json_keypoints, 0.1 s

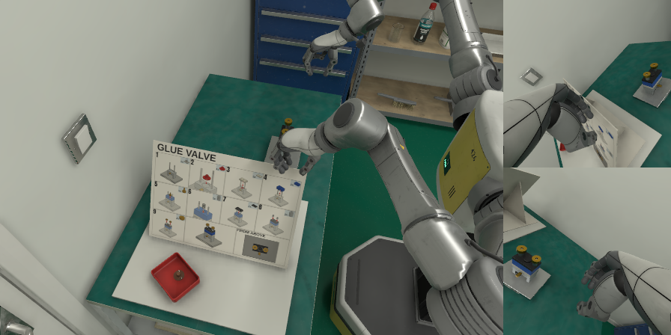R 541 -317 261, 1 1 -100, 100 0 1, 33, tips 15 26 134, 26 76 135, 7 75 136, -11 44 71. L 550 170 318, 0 0 -100, -95 30 0, 24, tips 15 -30 134, 25 -71 135, 6 -71 135, -11 -72 131. Base. Camera 537 730 963, 13 -63 -77, -97 -23 2
{"right": {"points": [539.6, -317.9, 380.5, 514.4, -317.2, 260.3, 567.3, -317.1, 260.8], "thumb": [14.5, 26.1, 134.1], "index": [25.7, 75.5, 135.1], "middle": [6.6, 74.9, 135.6], "ring": [-10.7, 43.5, 71.0]}, "left": {"points": [550.0, 169.1, 437.9, 529.2, 176.4, 317.8, 571.4, 162.9, 317.9], "thumb": [15.3, -30.5, 133.9], "index": [25.1, -70.8, 135.1], "middle": [6.3, -71.2, 134.9], "ring": [-11.2, -72.1, 131.3]}, "base": [0.0, 0.0, 0.000]}

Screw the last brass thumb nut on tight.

{"right": {"points": [536.3, -329.9, 380.5, 509.6, -329.0, 260.6, 562.5, -329.4, 260.5], "thumb": [14.1, 26.2, 134.1], "index": [25.7, 75.1, 135.1], "middle": [6.7, 75.6, 135.6], "ring": [-10.7, 43.7, 70.9]}, "left": {"points": [550.1, 169.1, 437.8, 529.4, 176.3, 317.8, 571.3, 162.9, 317.8], "thumb": [15.6, -30.4, 133.9], "index": [25.0, -71.2, 135.1], "ring": [-11.2, -71.6, 131.2]}}
